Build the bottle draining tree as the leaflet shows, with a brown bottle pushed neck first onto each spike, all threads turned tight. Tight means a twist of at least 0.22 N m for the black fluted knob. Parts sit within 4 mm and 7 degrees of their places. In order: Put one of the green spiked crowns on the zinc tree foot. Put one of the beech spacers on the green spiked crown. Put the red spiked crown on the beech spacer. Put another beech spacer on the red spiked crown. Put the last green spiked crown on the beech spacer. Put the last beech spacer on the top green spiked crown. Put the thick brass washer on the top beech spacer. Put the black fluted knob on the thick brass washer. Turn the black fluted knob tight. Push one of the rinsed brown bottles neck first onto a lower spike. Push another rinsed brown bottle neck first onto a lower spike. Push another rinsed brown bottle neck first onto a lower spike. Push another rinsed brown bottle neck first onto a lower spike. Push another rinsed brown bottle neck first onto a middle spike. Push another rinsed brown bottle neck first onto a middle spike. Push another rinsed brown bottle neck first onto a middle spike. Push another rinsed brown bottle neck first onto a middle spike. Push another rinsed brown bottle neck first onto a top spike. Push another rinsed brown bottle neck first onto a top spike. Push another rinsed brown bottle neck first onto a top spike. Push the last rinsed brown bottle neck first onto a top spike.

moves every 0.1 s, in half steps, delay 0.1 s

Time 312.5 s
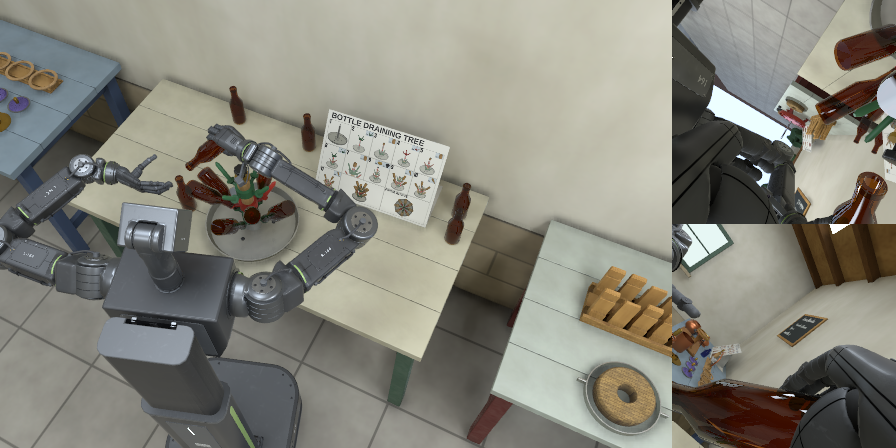C557 R415822523459575551434437540044t514514604i517572607m503571605r489568602l477572593e508831457 L372831506586493551450461578080t513507604i518414605m503414605r490414602l477415587e277832444

R645488536482532478500e543454452
R644494535485528479500
R636508533485526479500
R624528533484520482500
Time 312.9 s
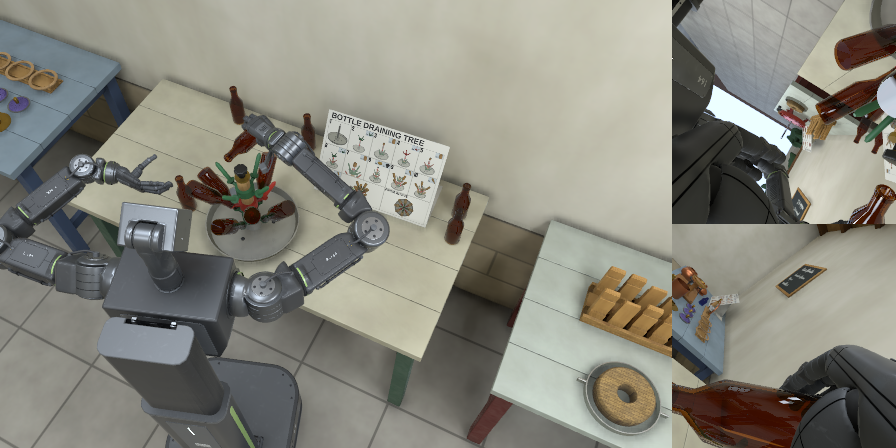C557 R440821529477584549435449557044t513514604i517572607m503571605r489568602l477573592e515824449 L372831506586493551450461578080t513507604i518414605m503414605r490414602l477415587e277831444

R611554534485516483500
R596582537483510485500t498532489i501489499m502483496l499501500
R582602536483506487500
R569610535485502491500
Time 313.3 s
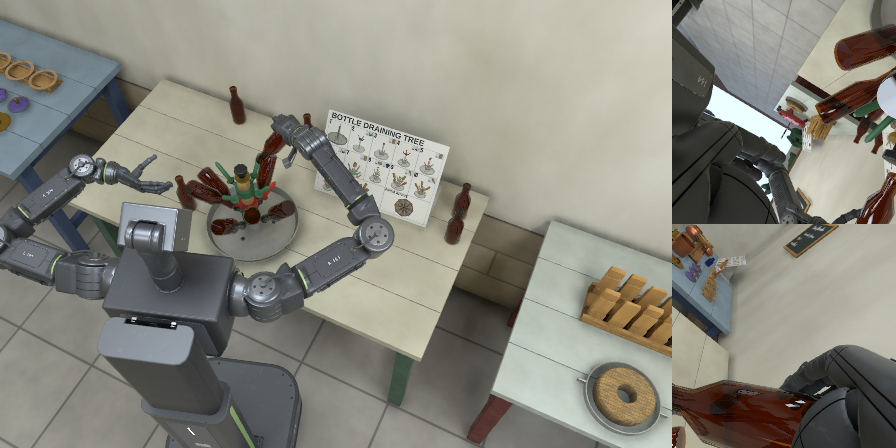C557 R458830535489590542436461567044t512514604i518572607m503571605r489568602l476573592e518824445 L372831506586494551450461578080t513507604i518414605m503414605r490414602l477415587e277831444

R550606528487500491500r501497499l500499500
R531594519491500494500e497522502
R511576507t503531490i499490500r501496499
R496558500496500498500
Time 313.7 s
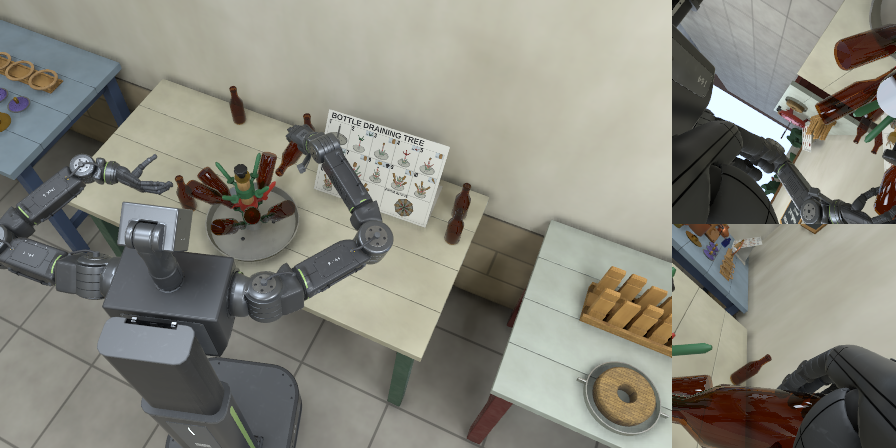C557 R466847540493593535435469569044t509515604i519571607m504572605r490569602l476573592e518829445 L372831506586494551450461578080t513507604i518414605m503414605r490414602l477415587e277831444

R491538496
hold
R495508496t504532490m500482496r500496500l501499500
hold
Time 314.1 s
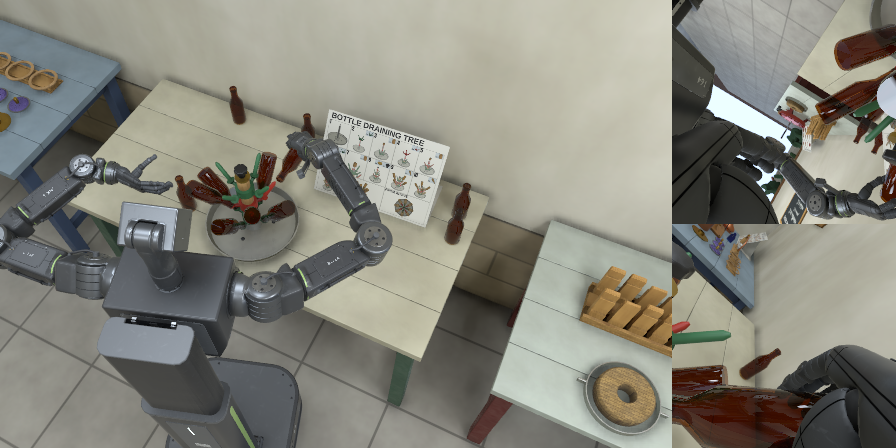C557 R465853540494594534435470570044t510515604i518571607m504571605r490569602l476573592e517831445 L372831506586494551450461578080t513507604i518414605m503414605r490414602l477415587e277831444

hold
hold
Rt503532490r500498500
R501498497499500506500
R501496494497500511500
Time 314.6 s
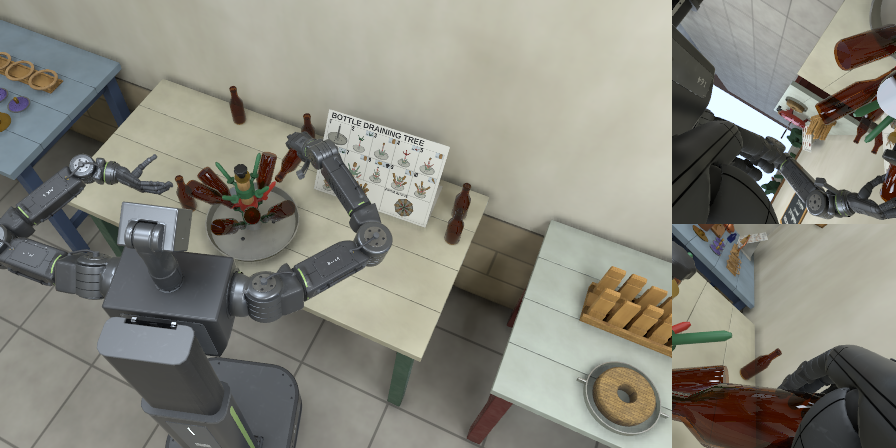C557 R465854540494594534435470570044t512515604i518572607m504571605r490568602l477572592e517831444 L372831506586494551450461578080t513507604i518414605m503414605r490414602l477415587e277831444

R499500494
R497506495497500507500
R494512494
R492512495
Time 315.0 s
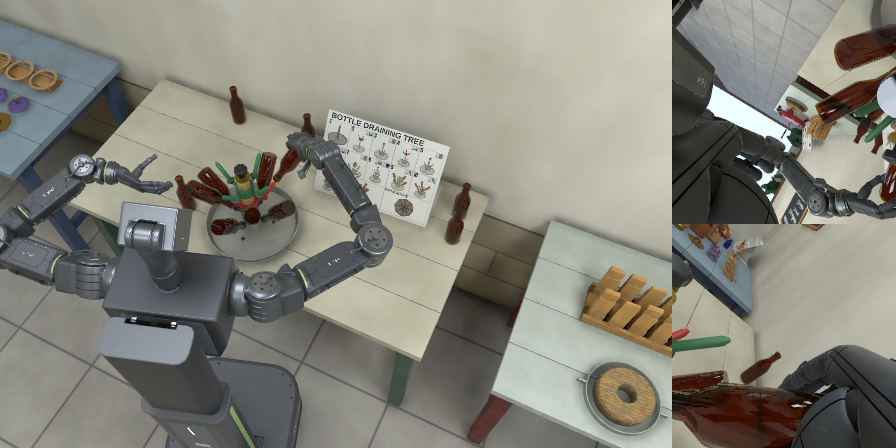C557 R465853539490594533436468570044t512515604i518572607m504571605r490568602l477572592e517832444 L372831506586494551450461578080t513507604i518414605m503414605r490414602l477415587e277831444

R491512494
R491512494
R491512494t504532489i498489499
R492512495
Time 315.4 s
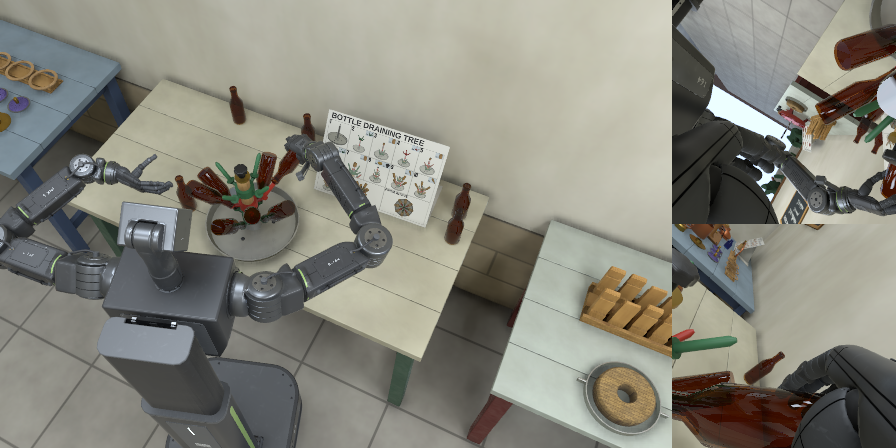C557 R464856539489594532436469570044t512515604i518572607m504571605r490568602l477572592e517833444 L372831506586494551450461578080t513507604i518414605m503414605r490414602l477415587e277831444

R492512495
R492512495
R492510495
hold
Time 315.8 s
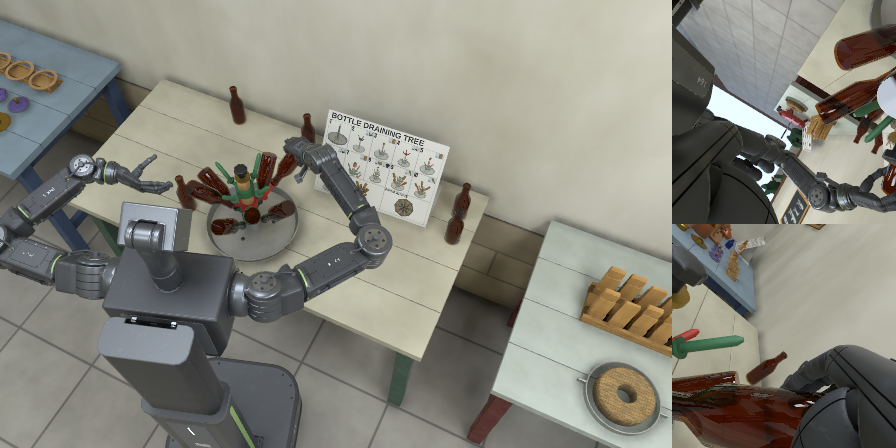C557 R462858538489594532436469570044t513515604i517572607m504571605r490568602l477572592e517833444 L372831506586494551450461578080t513507604i518414605m503414605r490414602l477415587e277831444

hold
hold
R487518494
R475536490
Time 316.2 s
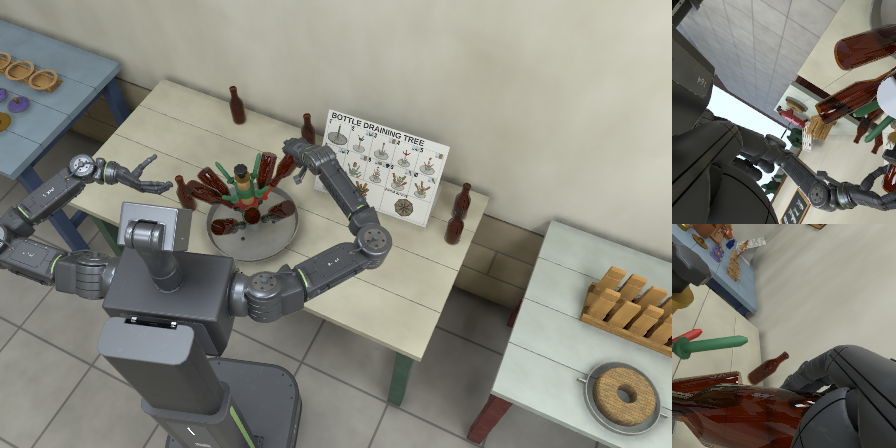C557 R462858538489594532436469570044t513515604i517572607m504571605r490568602l477572592e517834444 L372831506586494551450461578080t513507604i518414605m503414605r490414602l477415587e277831444

R463554486
R458560486
R464554487
R472540489
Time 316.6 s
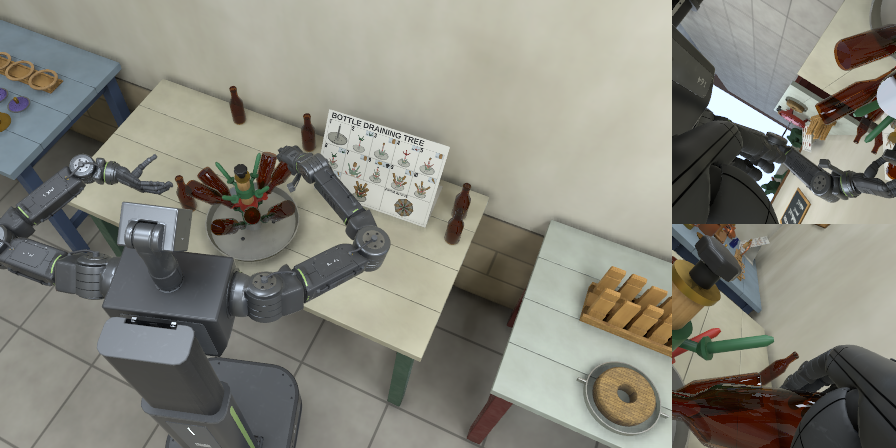C557 R456867537489594532436469570044t513515604i517572607m504571605r490568602l477572592e516837444 L372831506586494551450461578080t513507604i518414605m503414605r490414602l477415587e277831444

R483524492501500502500
Rt502531490i500488500m500482495
hold
hold
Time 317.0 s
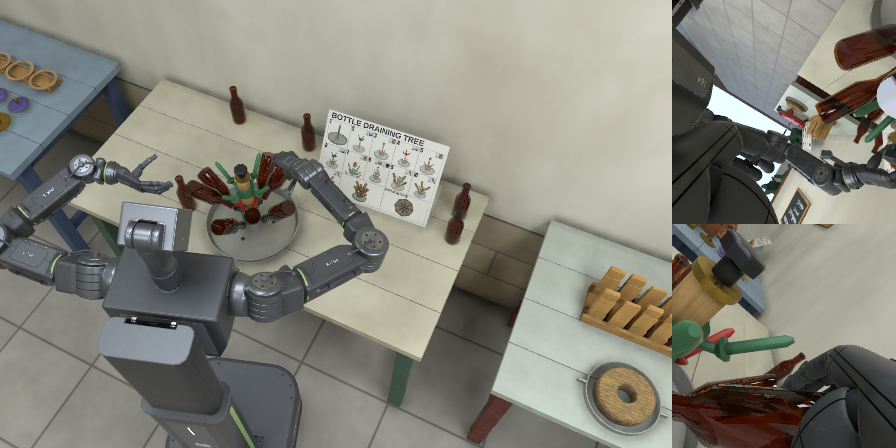C557 R453871536489594532436468570044t513515604i517572607m503571605r490568602l477572592e516839445 L372831506586493551450461578080t513507604i518414605m503414605r490414602l477415587e277831444

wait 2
R499502498500500500500t501517497i500494500m501491499r500499500
R501500497t501500500i500499500m500499500r500499500
Rt500499500i500501500m500501500r500501500l500501500
R500498496t500499500i500502500m500502500r500502500l501500500
Rt500499500i500503501m500502500r500503500l500503500
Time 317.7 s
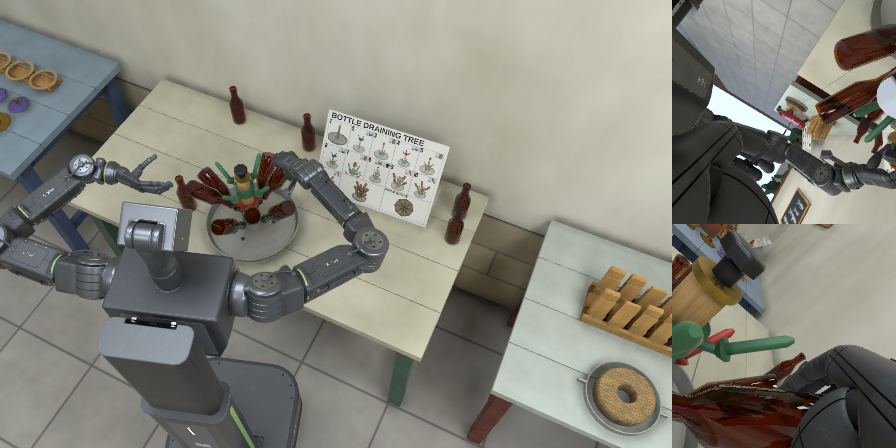C557 R453871536489594532436469570048t513512605i518572607m503572605r490568602l477572592e516839445 L372831506586494551450461578080t513507604i518414605m503414605r490414602l477415587e277831444

R500494496t500499500i500503501m500503500r500504500l500503499
R502480492t500489500i500509499m500508500r500509500l499508497
R505462485t500482500i500510498m500513500r500512500l500511496
R511442479t500479498i500510497m500514500r500517500l500511495
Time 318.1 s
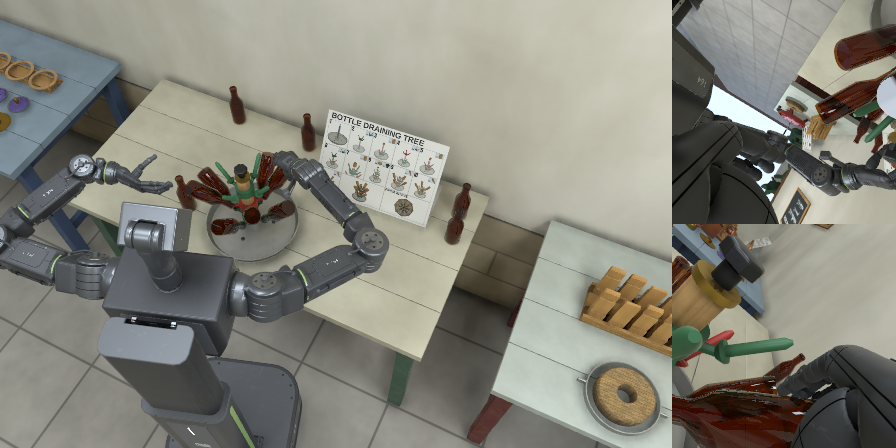C557 R453870535489594532436468570055t513509605i518577608m503576605r490573602l477576591e516839444 L372831506586493551450461578080t513507604i518414605m503414605r490414602l477415587e277831444

R517430475503504501500t500487498i500507498e519466481
R531440481508508505500l500504498e522470472
R546458490513514509500
R573484504520526513500i500502499
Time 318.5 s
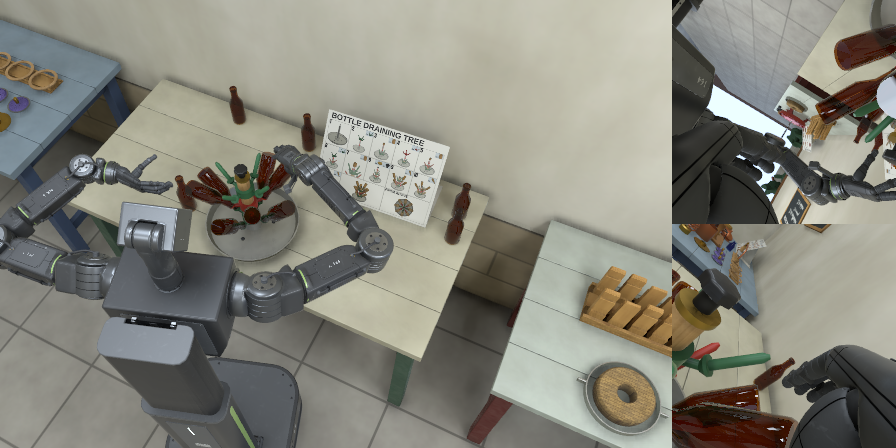C557 R456859532489593534438467571081t512490603i518587605m503590605r490590602l477587586e519834441 L372831506586493551450461578080t513507604i518414605m503414605r490414602l477415587e277831444

R598504517529536520500
R625518523535548525500
R642526524540554529500i500503499
R652532513539560532500
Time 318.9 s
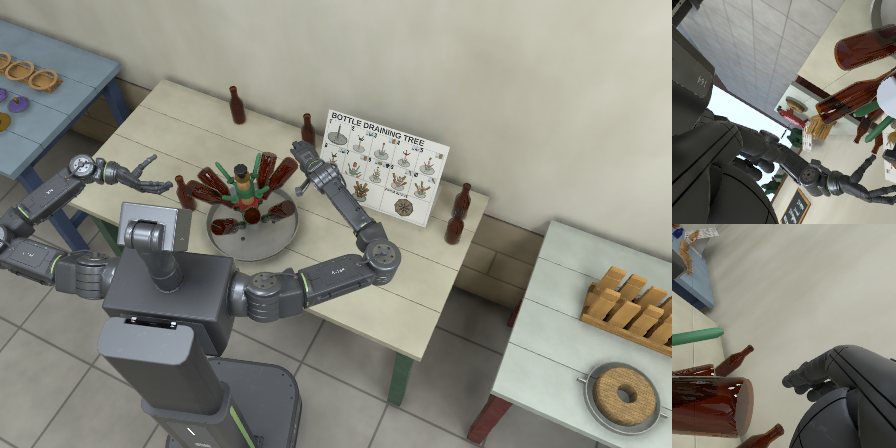C557 R470858535488587549456451575081t512490603i518585605m503590605r490590602l477588586e523836432 L372831506586493551450461578080t513507604i518414605m503414605r490414602l477415587e277831444

R654536500537562533500
R654540479528566534500
R653544458521568534500
R651548436511570533500
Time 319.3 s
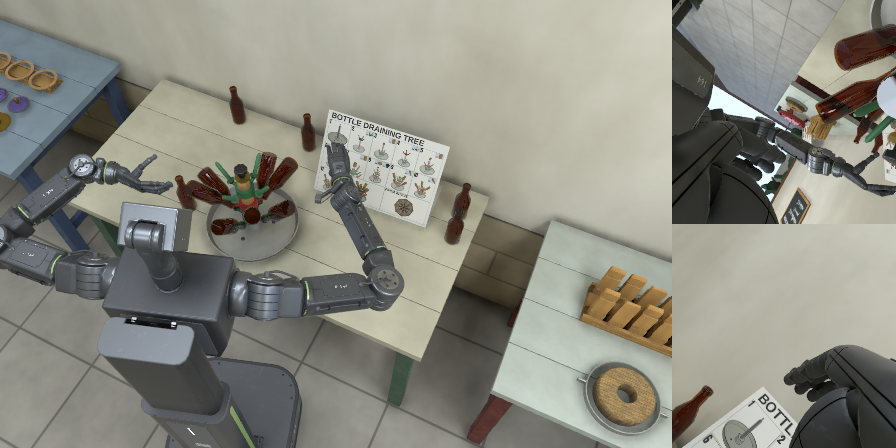C557 R495862537492573568492431572081t512490603i518589604m503590605r490590602l477588586e524848419 L372831506586494551450461578080t513507604i518414605m503414605r490414602l477415587e277831444

R647550422505570535500
R641550412501570535500
R634548404499568536500
R627548397500568538500
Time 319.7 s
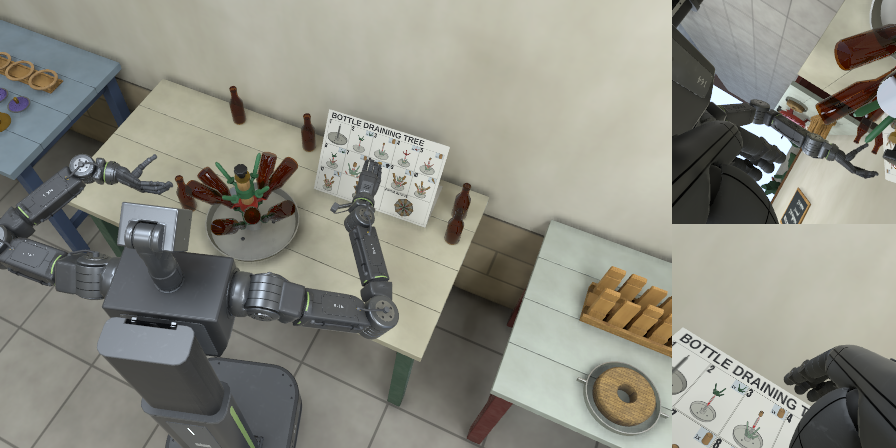C557 R519869526505569572532431565081t512490603i518589604m503590605r490590602l477588586e519861405 L372831506586493551450461578080t513507604i518414605m503414605r490414602l477415587e277831444

R620546390500566538500
R612544381500564538500
R605540373501562539500
R595536365501560539500
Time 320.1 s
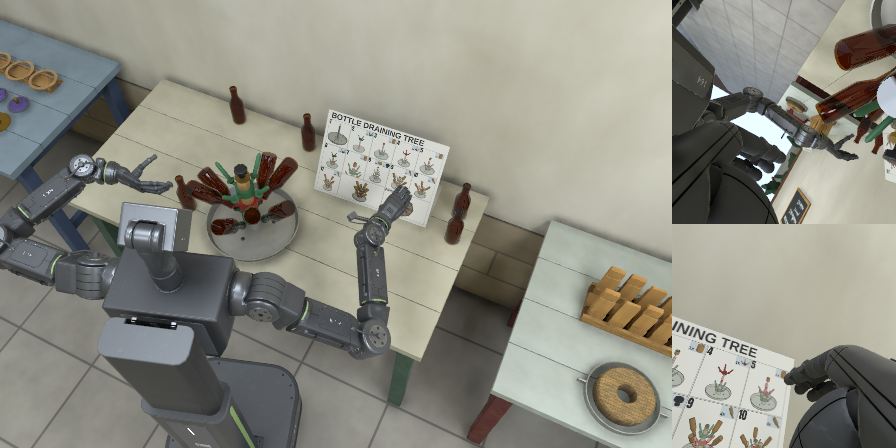C557 R539876509515571569567442546081t512490603i518589604m503590605r490590602l477588586e514868393 L372831506586493551450461578080t513507604i518414605m503414605r490414602l477415587e277831444

R585534357503556538500e458522425
R576530351504554537500e454516423
R569528346506552536500e451512422
R562526343506550536500e448510424
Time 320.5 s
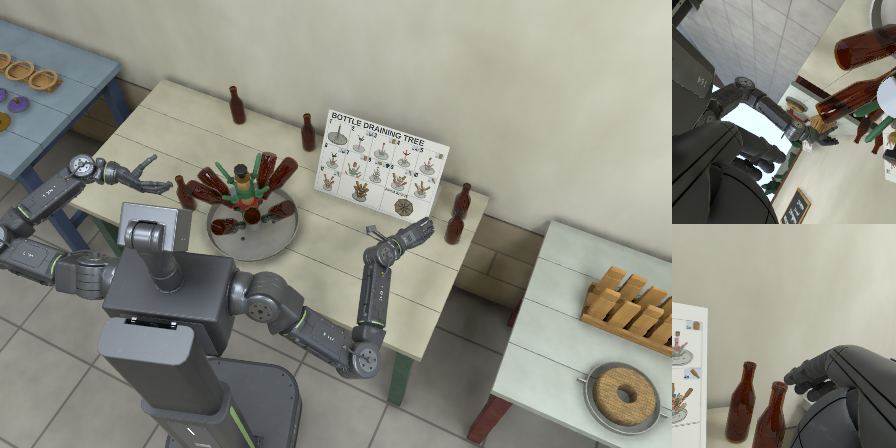C557 R553881486519574565589459521081t512490603i518589604m503590605r490590602l477588586e507872380 L372831506586493551450461578080t513507604i518414605m503414605r490414602l477415587e277831444

R558524343508548535500e449508430
R552522354507544533500e455504439
R547520371506540529500e462500451
R537516401504532521500
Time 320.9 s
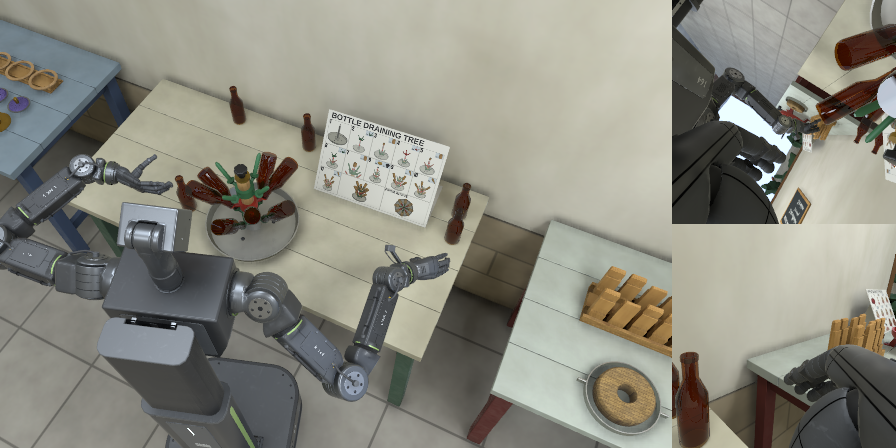C557 R563885462521575563597477495081t512490603i518589604m503590605r490590602l477588586e499873368 L372831506586493551450461578080t513507604i518414605m503414605r490414602l477415587e277831444

R525514430502522515500
R512510459501512509500
hold
R502504492
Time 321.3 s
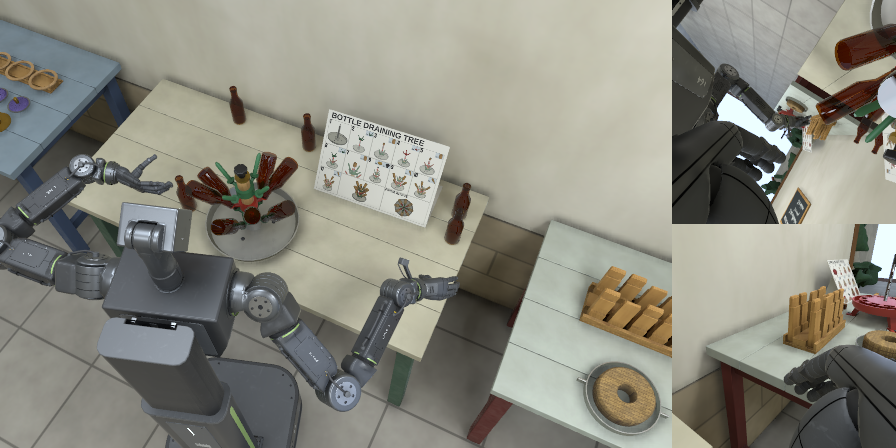C557 R568887449522575562597487481081t512490603i518589604m503590605r490590602l477588586e495873364 L372831506586493551450461578080t513507604i518414605m503414605r490414602l477415587e277831444

R501502497498502501500
hold
R500502500
hold
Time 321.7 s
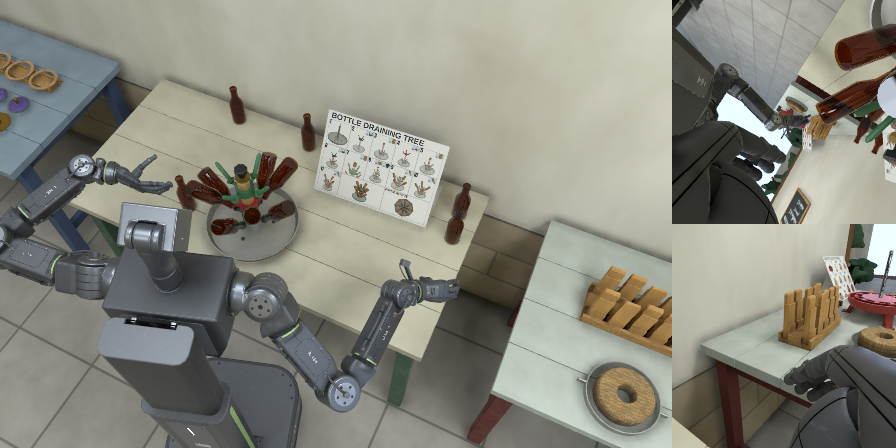C557 R568887448522576561597488479081t512490603i518589604m503590605r490590602l477588586e495873364 L372831506586493551450461578080t513507604i518414605m503414605r490414602l477415587e277831444

hold
hold
hold
R498502501
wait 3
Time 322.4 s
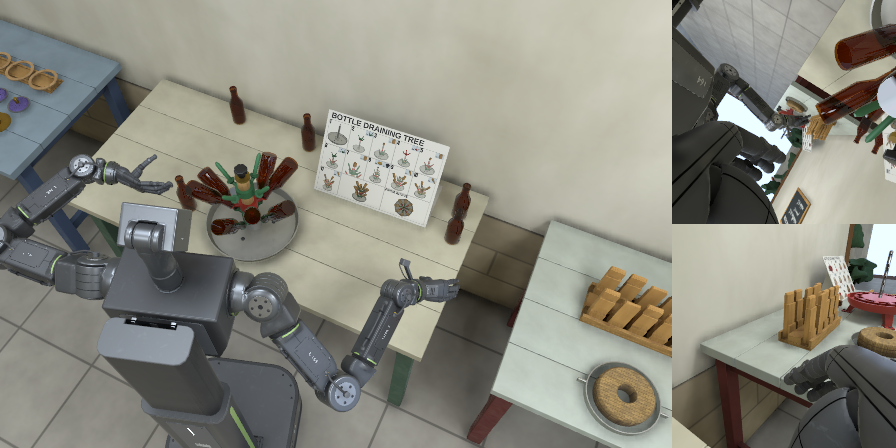C557 R568887448522576561597488479081t512490603i518589604m503590605r490590602l477588586e495873364 L372831506586493551450461578080t513507604i518414605m503414605r490414602l477415587e277831444

hold
B505502500
B515506500
B525510500
B535514500
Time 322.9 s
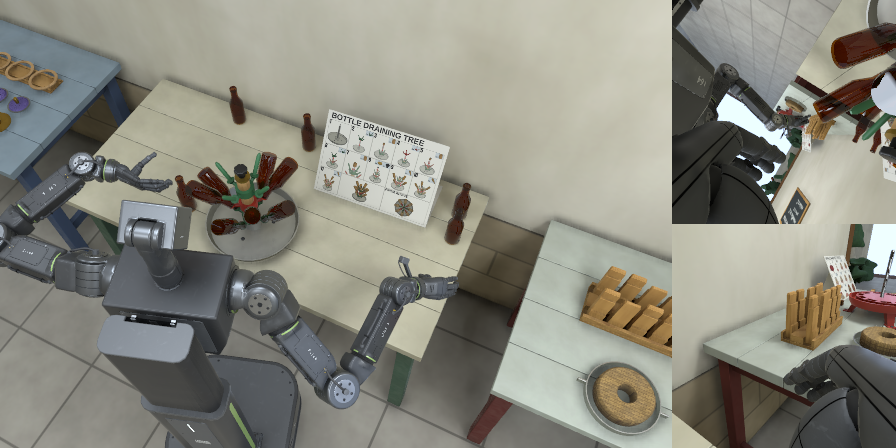C557 R568887451522576561597488479081t512490603i518589604m503590605r490590602l477588586e494873367 L371831509586493551450461578080t513507604i518414605m503414605r490414602l477415587e276831447

B543518500
B550521500
B555522500
B559524500
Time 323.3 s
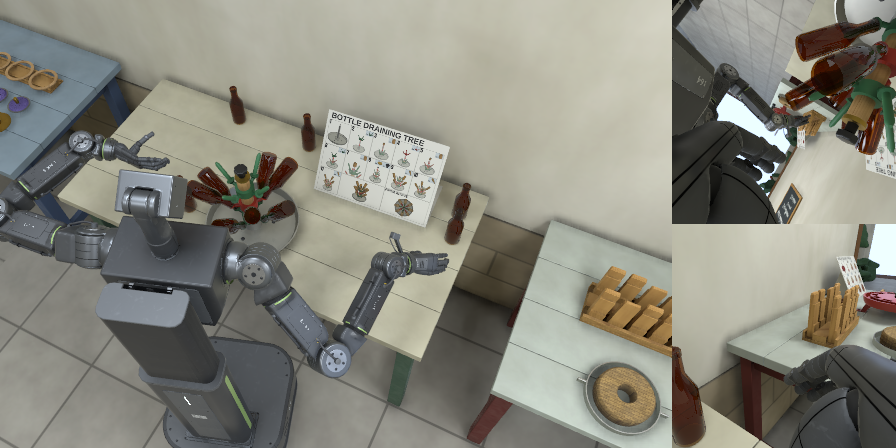C557 R562887472522576561597488479081t512490603i518589604m503590605r490590602l477588586e489873385 L366831530586493551450461578080t513507604i518414605m503414605r490414602l477415587e271831466

B562525500
R500502500 B562525500
B560524500
B556523500
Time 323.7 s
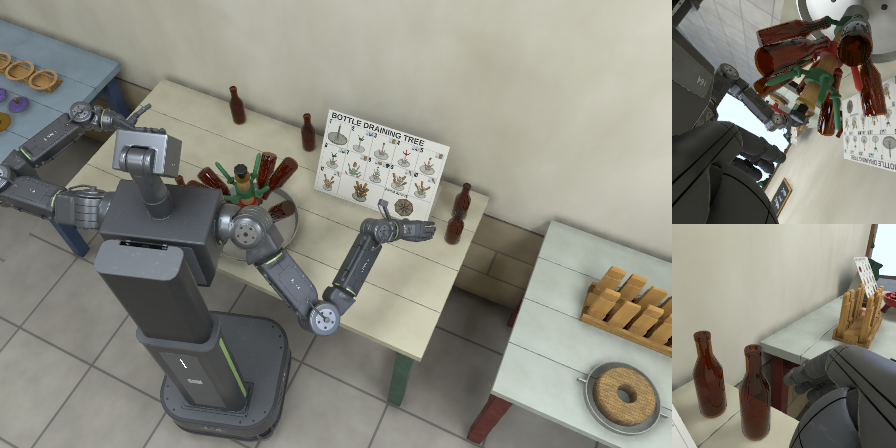C557 R555887500522576561597488479081t512490603i518589604m503590605r490590602l477588586e482873413 L358831558586494551450461578080t513507604i518414605m503414605r490414602l477415587e265831493

B551521500
B544518500
B535514500
B526510500
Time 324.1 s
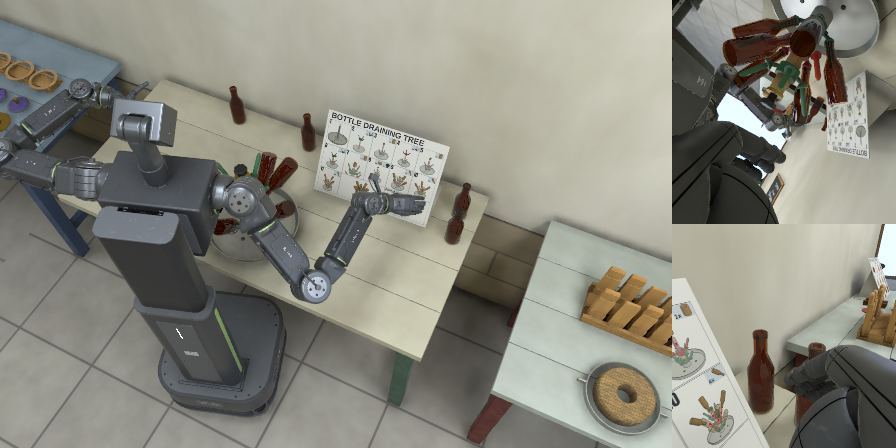C557 R549887523522576561597488479081t512490603i518589604m503590605r490590602l477588586e476873436 L353831581586494551450462578080t513507604i518414605m503414605r490414602l477415587e259831516

B516506500
hold
hold
R503500493 B500500500
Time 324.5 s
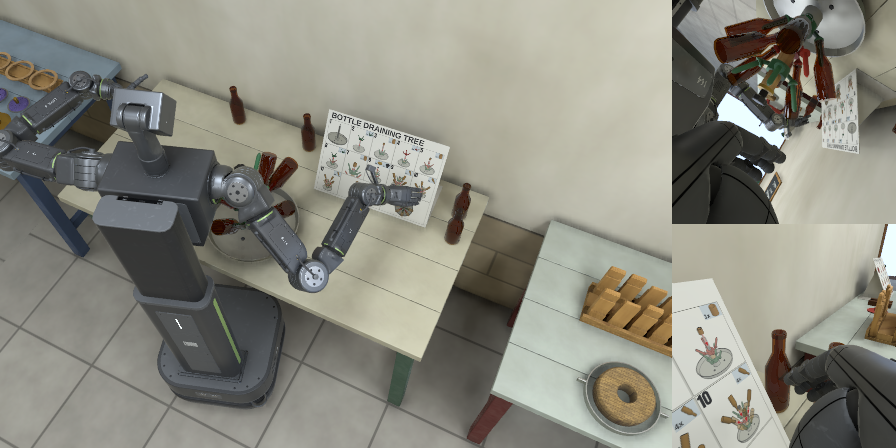C557 R548887528522576561597488479081t512490603i518589604m503590605r490590602l477588586e475873444 L351831586586493551450461578080t513507604i518414605m503414605r490414602l477415587e257831524

R514496489501502502500
R531490478501506502500
R556486458500510504500
R579486438501514506500
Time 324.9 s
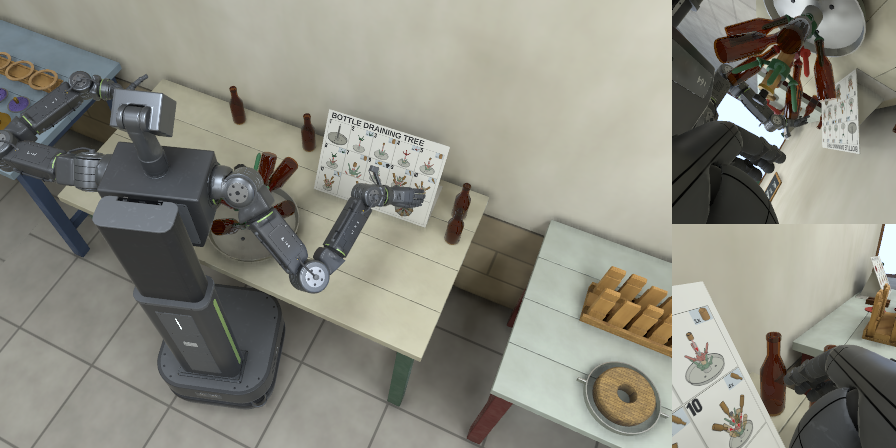C557 R551886526523576561597489478081t512490603i518589604m503590605r490590602l477588586e475873444 L352831586586493551450461578080t513507604i518414605m503414605r490414602l477415587e257831524

R597496425504518510500e528470496
R609510418504520510500e532472501
R611530414504522510500e530476507
R608546416503522508500e529482517
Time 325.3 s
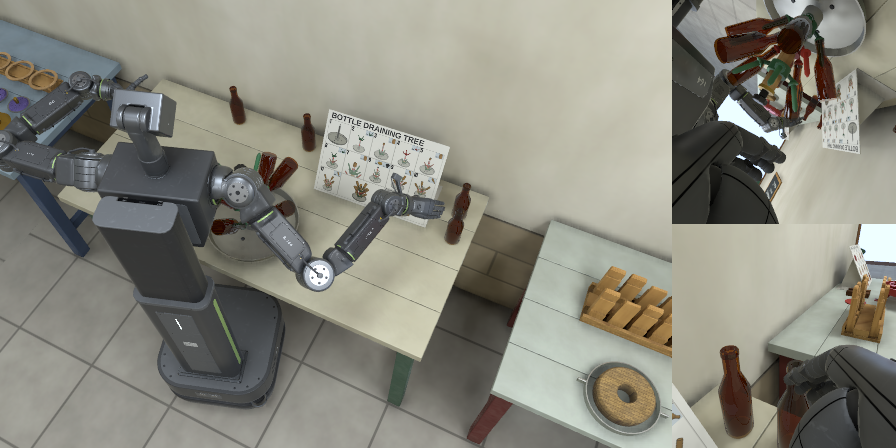C557 R567886514524576560595495469081t512490603i518589604m503590605r490590602l477588586e479868443 L352831586586493551450461578080t513507604i518414605m503414605r490414602l477415587e257831524

R594556424501520506500e527486521
R578558437501516506500
R557550455500512504500
R539538468501508502500
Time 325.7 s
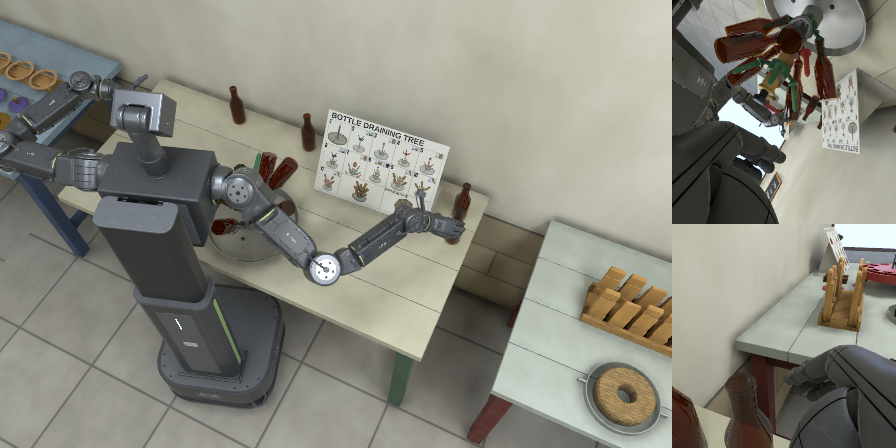C557 R582894502527576559591499459081t512490603i518589604m503590605r490590602l477588586e484865446 L352831586586493551450461578080t513507604i518414605m503414605r490414602l477415587e257831524

R522524482500506500500
hold
R502504496
hold
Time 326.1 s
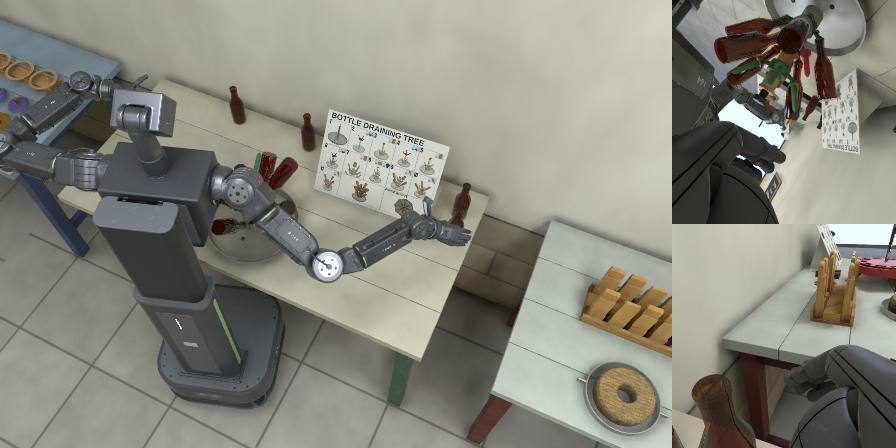C557 R586898499528576558590500457081t512490603i518589604m503590605r490590602l477588586e486865448 L352831586586494551450461578080t513507604i518414605m503414605r490414602l477415587e257831524

hold
R507522515t500510502i500495501m500494500r500494500l500496502
R515544531i500490501m500489500r500489500l500493504
R521564546t500513502i500496501m500498500r500494500l500496502
R525570551t500502500i500502499m500499500r500499500l500502499
